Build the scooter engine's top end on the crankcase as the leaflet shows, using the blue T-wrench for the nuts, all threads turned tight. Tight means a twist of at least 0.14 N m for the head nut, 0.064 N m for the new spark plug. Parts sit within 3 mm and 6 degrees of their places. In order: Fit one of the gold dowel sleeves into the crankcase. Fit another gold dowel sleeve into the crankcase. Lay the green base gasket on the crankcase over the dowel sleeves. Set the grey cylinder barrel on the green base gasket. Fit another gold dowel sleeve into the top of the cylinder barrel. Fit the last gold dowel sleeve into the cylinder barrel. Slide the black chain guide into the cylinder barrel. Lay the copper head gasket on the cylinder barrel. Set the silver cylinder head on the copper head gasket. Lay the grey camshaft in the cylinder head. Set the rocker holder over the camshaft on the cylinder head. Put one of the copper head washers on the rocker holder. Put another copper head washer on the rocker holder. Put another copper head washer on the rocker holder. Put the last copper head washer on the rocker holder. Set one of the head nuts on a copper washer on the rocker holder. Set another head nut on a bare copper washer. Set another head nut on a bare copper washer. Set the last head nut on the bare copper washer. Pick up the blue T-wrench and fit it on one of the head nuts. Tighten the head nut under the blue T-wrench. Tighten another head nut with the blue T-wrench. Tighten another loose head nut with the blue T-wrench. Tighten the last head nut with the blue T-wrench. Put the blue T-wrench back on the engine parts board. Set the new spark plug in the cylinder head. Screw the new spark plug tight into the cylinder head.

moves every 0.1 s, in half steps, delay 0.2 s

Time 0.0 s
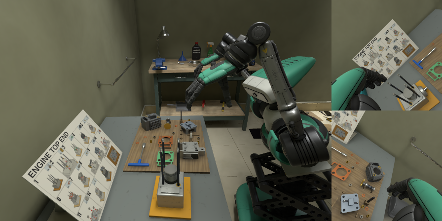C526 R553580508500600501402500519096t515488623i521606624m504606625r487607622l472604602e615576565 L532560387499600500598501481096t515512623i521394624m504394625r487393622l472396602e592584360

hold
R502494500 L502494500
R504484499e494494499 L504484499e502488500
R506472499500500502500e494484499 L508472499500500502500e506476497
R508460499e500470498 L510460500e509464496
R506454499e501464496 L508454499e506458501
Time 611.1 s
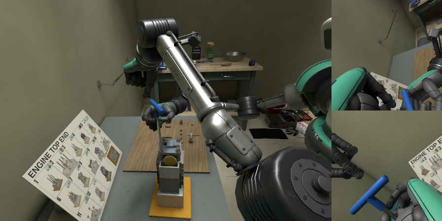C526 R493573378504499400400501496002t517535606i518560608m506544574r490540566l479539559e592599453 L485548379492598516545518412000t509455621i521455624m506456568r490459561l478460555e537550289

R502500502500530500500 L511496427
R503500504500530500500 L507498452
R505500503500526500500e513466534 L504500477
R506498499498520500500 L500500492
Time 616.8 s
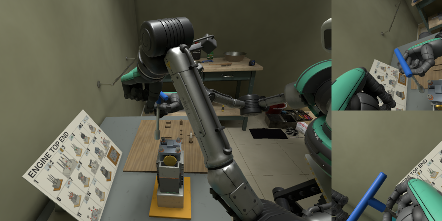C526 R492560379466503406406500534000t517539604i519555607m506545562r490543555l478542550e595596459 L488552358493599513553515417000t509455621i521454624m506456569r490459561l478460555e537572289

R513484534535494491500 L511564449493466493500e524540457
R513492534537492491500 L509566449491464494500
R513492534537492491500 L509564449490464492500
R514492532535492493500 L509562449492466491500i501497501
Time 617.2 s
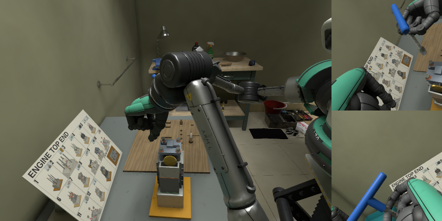C526 R495557386471528409404498529000t517539604i519555607m506545562r490543555l478542550e596582467 L491566347495600506573508432000t509455621i521454624m506456569r490459561l478460555e542581278

R512492530535492493500 L509558451493470493500
R512492530537492491500t504517491i504481485 L507548462493476495500
R512492530537492491500 L505532473495482497500
R512494532537494491500 L504516487
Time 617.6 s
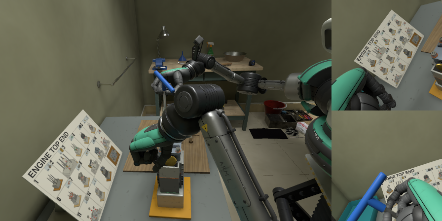C526 R498557394479553418403496523000t517539605i519555607m506545562r490543555l478542550e595573469 L492579336499600501587501451000t509455621i521454624m506456569r490459561l478460555e549586270

R512494532537494491500
R514494530535492493500e494458499
R511494528535492493500e496460499 L500498500
R512494530537494491500
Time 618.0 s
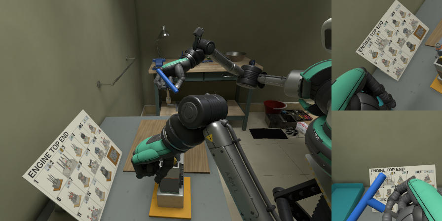C526 R500557401487574435401496516000t517538605i519555607m506545562r490543555l478542550e594565469 L493581335500600500589500454000t509455621i521454624m506456569r490459561l478460555e550586268

R511494528537494491500
R511494528537492493500
R511496528535492493500 Li500497501
R514496530535494491500
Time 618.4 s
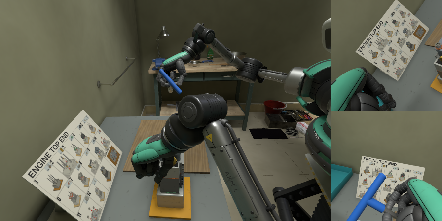C526 R503557409494590457401498510000t518538605i519555607m506545562r490543555l478542550e592557468 L493581335500600500589500454000t509455621i521454624m506456569r490459561l478460555e550586268

R513496528537494491500
R511498528537492491500
R511506526535492491500
R511532526533494494500t504518490
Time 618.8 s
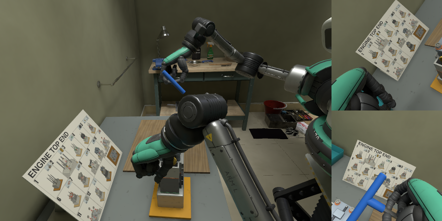C526 R506557416502598482400503505000t518538605i519555607m506545562r490543555l478542550e591551466 L493581335500600500589500454000t509455621i521454624m506456569r490459561l478460555e550586268

R510562522529494494500e510508510
R505586515520496496500e516526517
R501600508e516536517
R500606502
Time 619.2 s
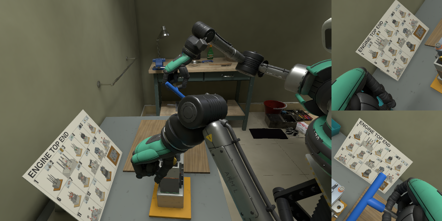C526 R508569422506600503400506502000t518538605i519555607m506545562r490543555l478542550e592553467 L493581335500600500589500454000t509455621i521454624m506456569r490459561l478460555e550586268

R500604500
R500606500
R500606500
R500606500
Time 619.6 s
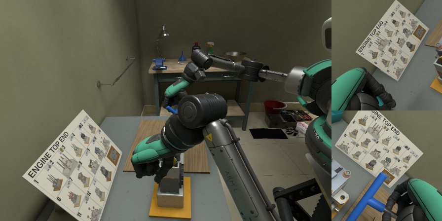C526 R508592422506600503400506501000t518538605i519555607m506545562r490543555l478542550e596563470 L493581335500600500589500454000t509455621i521454624m506456569r490459561l478460555e550586268

R500606500e511536504
R500606500500502500500e508534500
R500604500e506538497
R500602500e505538495
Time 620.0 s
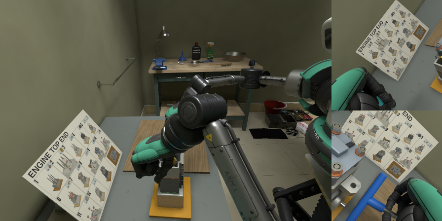C526 R508616422507600503400507502000t518538605i519555607m506545562r490543555l478542550e598571471 L493581335500600500589500454000t509455621i521454624m506456569r490459561l478460555e550586268

R500596500e503536493 Li501497501
R500576500e503528493
R500552500
R500524500
